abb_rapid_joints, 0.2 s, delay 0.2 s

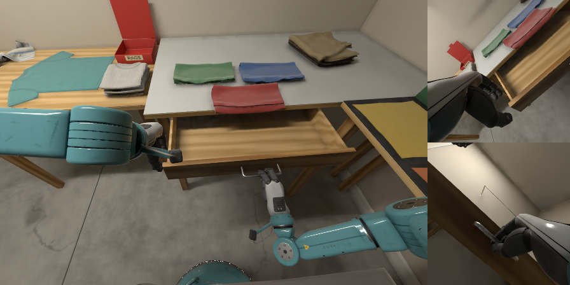R joints 44 42 -112 100 -77 -100 126, 430 -199 758, 91 0 -40, 40 0 91, 0, tips 15 45 123, 23 52 125, 4 50 123. L joints 95 37 -89 138 51 -97 97, 420 107 923, -3 0 -100, -100 0 3, 44, tips 15 -17 124, 21 -76 125, 4 -77 125. Torso joints 241. Base. Head -5 52. Camera 171 -7 1288, 61 -5 -79, -9 -100 0
T_ROB_R: MoveAbsJ [43.6,41.6,-111.5,99.9,-76.7,-100.2,125.7], vmax, fine, tool0;
T_ROB_R: g_MoveTo 0.0;
T_ROB_R: Set_thumb [15.2,45.0,123.2];
T_ROB_R: Set_index [23.0,52.2,125.2];
T_ROB_R: Set_middle [4.5,50.1,122.9];
T_ROB_L: MoveAbsJ [95.1,37.3,-89.0,137.6,50.6,-97.3,97.2], vmax, fine, tool0;
T_ROB_L: g_MoveTo 44.2;
T_ROB_L: Set_thumb [15.4,-17.3,124.4];
T_ROB_L: Set_index [20.9,-76.4,125.3];
T_ROB_L: Set_middle [4.3,-76.6,125.2];
Set_torso [241.4];
Set_base [0.0,0.0,0.0];
Set_head [-5.1,52.1];

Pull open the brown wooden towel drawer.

T_ROB_R: MoveAbsJ [38.3,43.0,-108.5,101.8,-81.3,-100.1,123.6], vmax, fine, tool0;
T_ROB_R: Set_thumb [16.8,60.3,117.4];
T_ROB_R: Set_index [20.2,40.9,120.3];
T_ROB_R: Set_middle [4.5,49.0,121.9];
T_ROB_L: MoveAbsJ [95.1,37.4,-89.0,137.7,50.5,-97.3,97.3], vmax, fine, tool0;
T_ROB_L: g_MoveTo 44.1;
T_ROB_L: Set_thumb [15.3,-17.4,124.4];
T_ROB_L: Set_middle [3.6,-77.1,125.2];
Set_base [0.1,0.0,0.0];
